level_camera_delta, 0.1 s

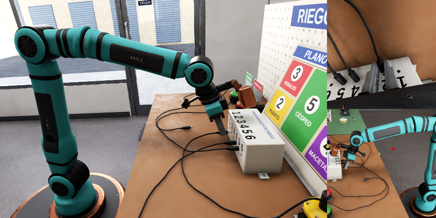R 174 374 636, 34 94 -2, 8 0 100, 12. Camera 425, -3 40 92, 100 8 0

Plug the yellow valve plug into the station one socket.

R507500499500500501488
